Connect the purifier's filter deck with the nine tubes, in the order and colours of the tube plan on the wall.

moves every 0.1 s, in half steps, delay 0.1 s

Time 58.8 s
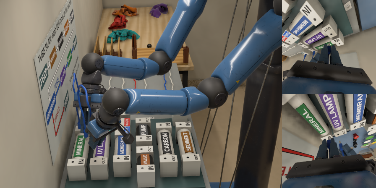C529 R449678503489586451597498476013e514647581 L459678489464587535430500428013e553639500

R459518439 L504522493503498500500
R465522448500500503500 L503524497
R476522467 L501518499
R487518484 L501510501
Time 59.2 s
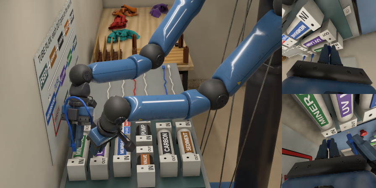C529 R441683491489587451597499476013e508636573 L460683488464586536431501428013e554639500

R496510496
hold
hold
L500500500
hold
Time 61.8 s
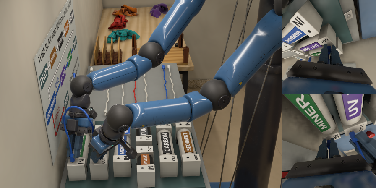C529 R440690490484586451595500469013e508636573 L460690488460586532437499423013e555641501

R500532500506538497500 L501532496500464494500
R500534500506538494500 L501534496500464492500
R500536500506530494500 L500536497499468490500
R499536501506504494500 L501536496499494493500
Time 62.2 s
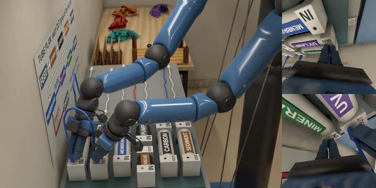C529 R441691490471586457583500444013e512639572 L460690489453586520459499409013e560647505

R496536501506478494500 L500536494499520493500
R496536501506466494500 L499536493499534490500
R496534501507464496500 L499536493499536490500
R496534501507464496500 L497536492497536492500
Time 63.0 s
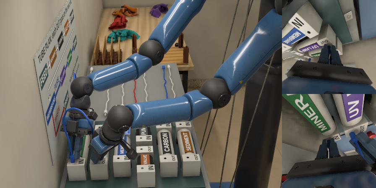C529 R440691490484586451595500469013e507634572 L460691488460586531437499423013e555640500

R500534500506536497500 L501536496499464493500
R500534500506538494500 L503536497499462493500
R500534500506532494500 L500536497499466493500
R499534501506506494500 L499536496497494492500
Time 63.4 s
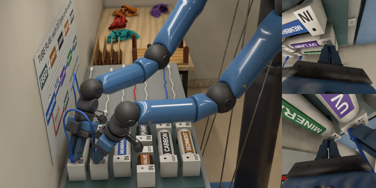C529 R441692490470586458582500442013e513639571 L460691489452586519462499407013e561648506

R497534503506478494500 L499536493499522490500
R496534501506466494500 L499536493500534492500
R494536503507464496500 L499536493499536493500
R494536503507462496500 L499536493496536493500
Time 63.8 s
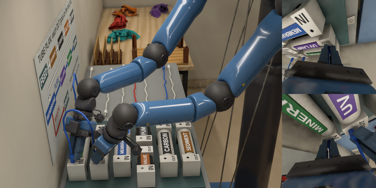C529 R441692490478586453590500457013e510637572 L460691488456586527446499416013e558644503

R494534503507464496500 L499534493496532493500
R497524503506478497500 L500522494500520494500
R499510501504492499500 L500510497501508496500
R501502501501498499500 L501502499
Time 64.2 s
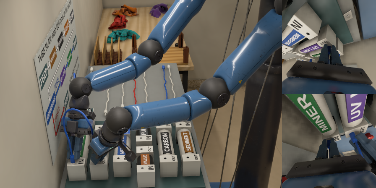C529 R440692490488586450597500477013e507634572 L460691488463586535431500428013e554639500

R501496501 L503496500499500499500
L503494500
hold
hold
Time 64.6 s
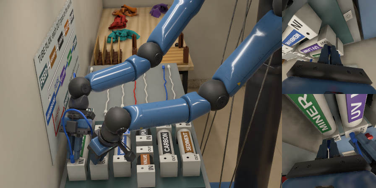C529 R440692490489586450597499477013e507635573 L460691488463586535431500428013e555640500

R501496501500502500516 L503494500500502500516
hold
L503494500500500500500
R501496501
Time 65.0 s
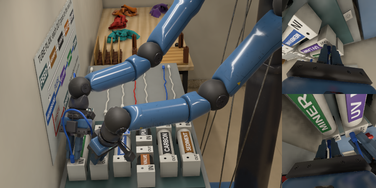C529 R440691490488586450597500476029e507635573 L460691488463586535431500428029e555640500

hold
hold
R501500504 L500500497
R504494513 L506496494
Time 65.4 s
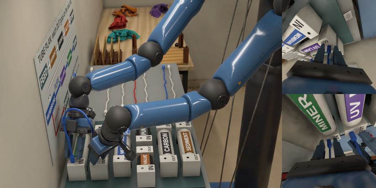C529 R440691490488586450597500476029e507635573 L460691488464586535431500428029e555640500

R508486528501498501500 L514490489
R517476545504498504500 L521486482
R528472559510498507500 L524484479499502499500
R538470569517496509500 L527482479494502497500
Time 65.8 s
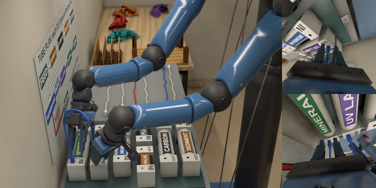C529 R443687498487587452597502477029e510641577 L463688485464586535430500428029e556641499

R542472576523494511500 L526484483490504496500
R541478581528492514500 L523486489487506493500
R537484588530492513500 L521486493484508493500
R531488591531492511500 L520486497483508491500
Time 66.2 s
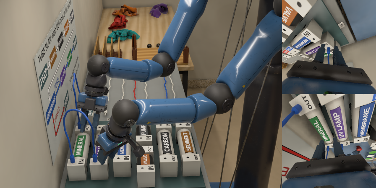C529 R452681515480592468597515484029e520651584 L469685481468590529428497431029e558643499

R525492593531492511500 L517488500482508490500
R520498596532492510500 L517490503482508490500
R512502598531492509500 L517492506482508490500
R507504598531492509500 L514492506482506493500
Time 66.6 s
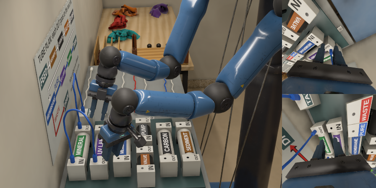C529 R457680539473596490596527496029e528658592 L473682482478596516423492437029e558644503

R503508599533494507500 L514494506482506493500
R497512599533494504500 L514494509480506491500
R493514598534494503500 L513494510480506491500
R490514598535494504500 L511496511482506493500
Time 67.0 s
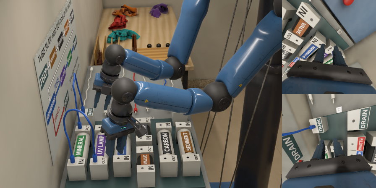C529 R457682561469594512595531507029e532662598 L476681483483599503419488442029e558646507

R487514595535494504500 L511496511482504493500
R486516590535494502500 L511496511480504491500
R484518586534494500500 L510496513479504493500
R481518583534496500500 L510496513480504494500
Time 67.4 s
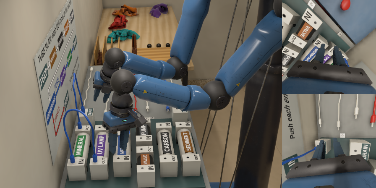C529 R454686581466588534594528520029e535664603 L478680486489599488417484447029e558647512

R481518578535496499500 L510496516480504494500
R483518573535496499500 L510496518480502494500
R484518569535498499500 L510496518479502496500
R484518566535498496500 L510496521479502496500
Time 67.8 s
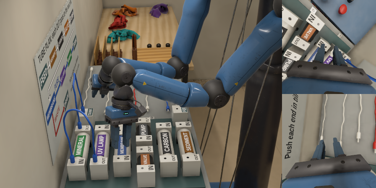C529 R450690598466576556594520529029e536664605 L481679490492596473415479452029e560649518

R486520565534500494500 L511496525479500496500
R487522561534500494500 L513496530479500496500
R489522557533500496500 L514496531480500497500
R493522552531502494500 L515496535482500499500
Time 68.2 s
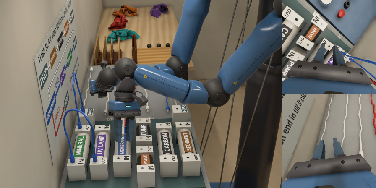C529 R447694610469562572594509533029e535664606 L483678495494591459414475455029e561651523

R496518544525502494500 L514496531484500499500
R497512528516500496500 L508496523489500497500
R499506516510500499500 L506498514493498499500
hold
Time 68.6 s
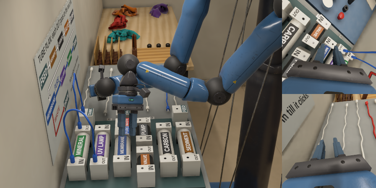C529 R446698619472551581594500533029e534664607 L485677501496586450414471458029e563652528

L500500500500500500500
hold
hold
B497500498
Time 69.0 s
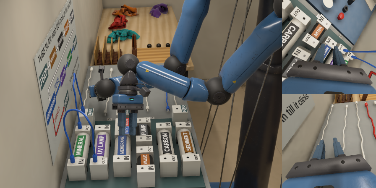C529 R446698619472550582595500533029e534664606 L485677502496586449414471458029e564652529

B488499491
B476499482
B464499474
B454499467
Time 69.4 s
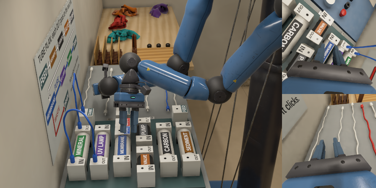C529 R455699631476550584596500528029e543664615 L488678512494586450412472462029e569652536

L510492507 B445498460
B440499456
B438499454
B439499454
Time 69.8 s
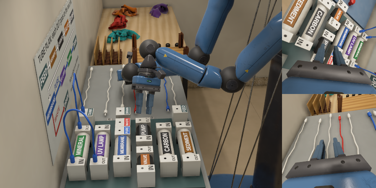C529 R486698665487550586599500515029e570664636 L504677543487586451408471474029e585652555

B442499456
B447500460
B454499466
B464499473
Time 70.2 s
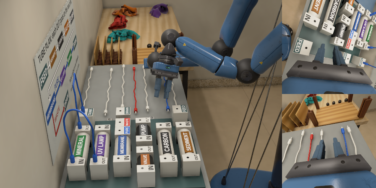C529 R519698692498550587600500502029e598664653 L521677568480586453405471486029e603652570

B475499481
B487499489
hold
hold
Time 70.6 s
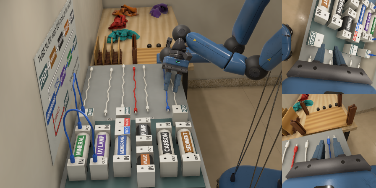C529 R529698699501550587600501499029e607664657 L526677575478586454405471490029e608652574

hold
hold
hold
hold
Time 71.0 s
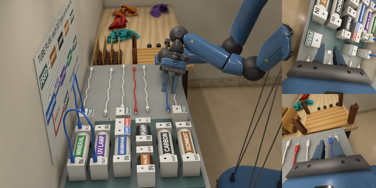C529 R527698698501550587600500498029e606664657 L525677574479586454405471490029e608652573

hold
hold
hold
hold
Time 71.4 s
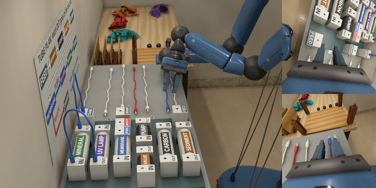C529 R528698698501550587600500498029e607664657 L525677575479586454405471490029e608652574

R500508509
R500518518
R498530528500498500500
R497538534
